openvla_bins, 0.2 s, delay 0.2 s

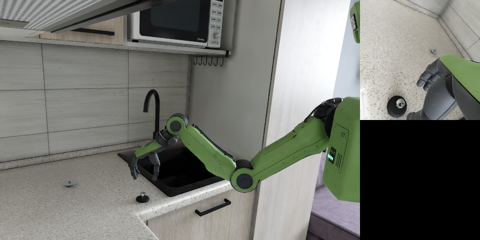R -124 198 891, -5 97 22, -99 -7 10, 52, tips 15 14 124, 21 80 126, 4 81 125, -12 81 122. Camera 1366, 5 -97 -22

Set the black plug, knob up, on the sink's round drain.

126 146 127 128 124 127 98 128 130 128 128 124 128 128 125 128 128 125 128
